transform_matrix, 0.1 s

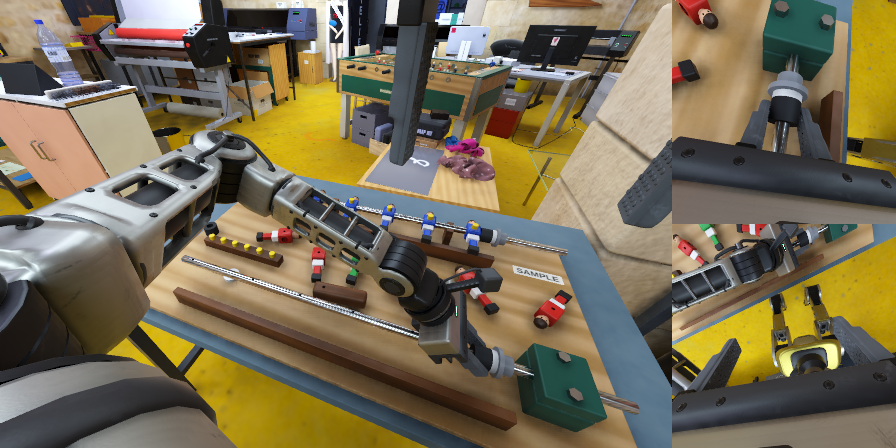R 276 40 417, 0 0 -100, 0 -100 0, 110. L 390 -40 63, 15 -68 -72, -98 -21 0, 33. Base. Head 33 39. Camera 112 49 483, 66 42 -63, 54 -84 0
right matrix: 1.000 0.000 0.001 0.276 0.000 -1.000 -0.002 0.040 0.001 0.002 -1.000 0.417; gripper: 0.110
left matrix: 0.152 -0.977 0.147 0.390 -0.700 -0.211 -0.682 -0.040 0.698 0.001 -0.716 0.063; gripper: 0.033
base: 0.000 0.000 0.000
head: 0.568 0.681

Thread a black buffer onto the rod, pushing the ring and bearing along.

right matrix: 1.000 0.000 0.000 0.277 0.000 -1.000 0.001 0.038 0.000 -0.001 -1.000 0.417
left matrix: 0.143 -0.979 0.148 0.396 -0.686 -0.206 -0.698 -0.070 0.714 -0.002 -0.701 0.064; gripper: 0.023
head: 0.569 0.679
